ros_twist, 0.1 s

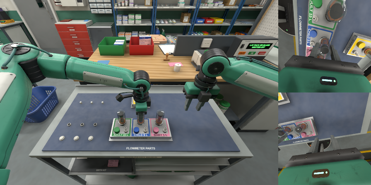R 457 -232 204, -2 1 -100, -1 -100 -1, 42. L 486 -7 111, 0 0 -100, 100 6 0, 39. Base. Head 0 41. Camera 139 0 569, 75 0 -66, 0 -100 0

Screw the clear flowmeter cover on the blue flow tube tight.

right_twist: {linear: {x: 0.000, y: 0.000, z: 0.000}, angular: {x: 0.00, y: 0.00, z: 0.00}}
right_gripper: {position: 0.042}
left_twist: {linear: {x: 0.000, y: 0.000, z: 0.000}, angular: {x: 0.01, y: 0.00, z: -2.01}}
left_gripper: {position: 0.034}
cmd_vel: {linear: {x: 0.000, y: 0.000}, angular: {z: 0.00}}
head: {pan: 0.00, tilt: 0.00}
